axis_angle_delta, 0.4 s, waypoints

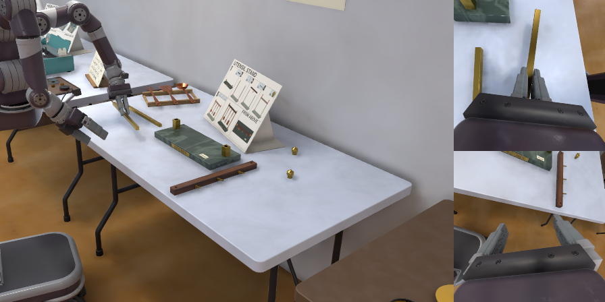R 279 -373 935, 71 -2 -71, 42 -79 44, 94. L 495 97 828, 4 -65 -76, -100 -5 0, 13. Base. Camera 15 -1952 1622, 39 82 -42, 91 -42 3

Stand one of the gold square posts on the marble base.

right position: 0.0 0.0 0.0; rotation: -0.37 -0.93 0.08 0.1
left position: 0.0 0.0 1.8; rotation: -0.81 0.35 -0.46 0.2; gripper: 0.0
base: 0.0 0.0 0.0
